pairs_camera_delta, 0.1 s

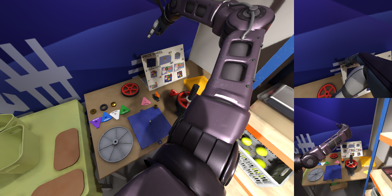R 13 -335 580, -65 53 54, 12 -64 76, 81, tips 13 -11 103, 20 89 104, 5 90 105, -8 34 55, -18 32 50. Base. Head -48 50. Camera 700, 0 -64 -77

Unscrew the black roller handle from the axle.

position x=+8 y=+8 z=-1 rotation rx=-0.6 ry=+3.4 rz=+1.7 thumb thumb_x=+0 thumb_y=+0 thumb_z=+0 index index_x=+0 index_y=-1 index_z=+0 middle middle_x=+0 middle_y=-1 middle_z=+0 ring ring_x=+0 ring_y=+0 ring_z=+0 little little_x=+0 little_y=+0 little_z=+0 | base forward=+0 left=+0 turn_left=+0.0
